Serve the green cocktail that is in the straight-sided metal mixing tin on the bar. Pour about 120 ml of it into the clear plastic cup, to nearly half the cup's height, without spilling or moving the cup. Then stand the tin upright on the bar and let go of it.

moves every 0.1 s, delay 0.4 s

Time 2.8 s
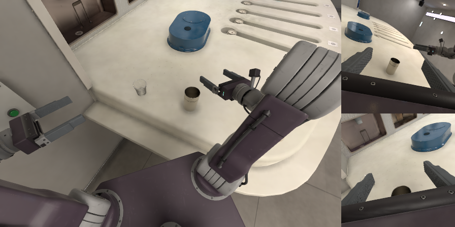C557 R546611377459529587591504541110e550538293 L427593319572507569569482430110e419542258

hold
R500502500499499499500
R500505500499497499500
R499512501498493497500
R498519503496489495500
R498526504494486494500
R499530503493484493500
R499534503493483492500
R499537503494483492500
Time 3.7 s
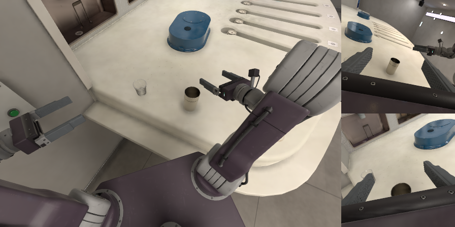C557 R545616378452534581587502550110e554540297 L427593319572507569569482430110e419542258

R499541503494484493500
R499545504493484493500
R500547505494485493500
R500547505495488494500
R501539503497492495500
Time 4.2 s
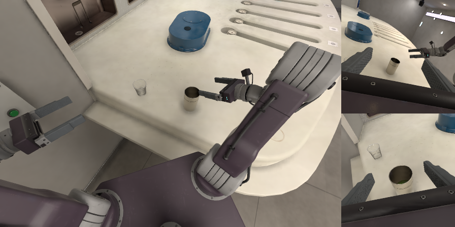C557 R544635380436549559567499574110e564550311 L427593319572507569569482430110e419542258

R501526502 L500499499
R500513501
R500504500500500499500
hold
hold
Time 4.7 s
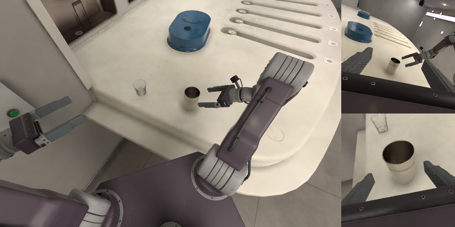C557 R544657382431559541551500586110e570565324 L427593319572507569569482430110e419542257

R499499499
hold
R499500500
R498505502
R495511504
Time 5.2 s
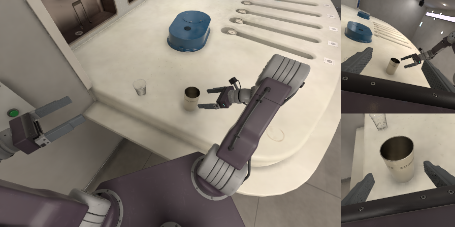C557 R544659382431560541551500586110e570565325 L427593319572507569569482430110e419542258

R490519508
R485525512
R480526514
R478525514500501500500
R478522513
R479520512
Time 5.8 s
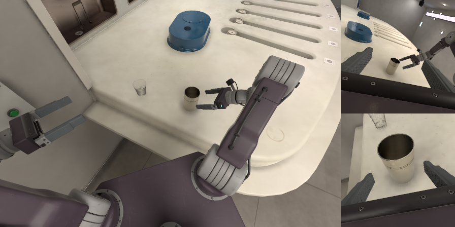C557 R541665385431560541551500586110e569571330 L427593319572507569569482430110e419542258

R481516511
R484513509
R489509506
R493505503
hold
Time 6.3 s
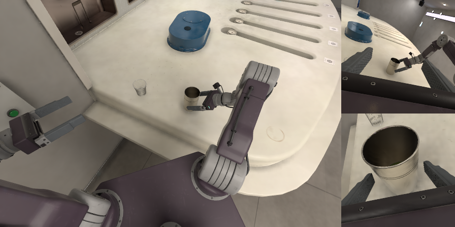C557 R530678392431560541551500586110e564581338 L427593319572507569569482430110e419542258

hold
hold
R500499500500500500460
R500499500500500500460
R500499499500500500460
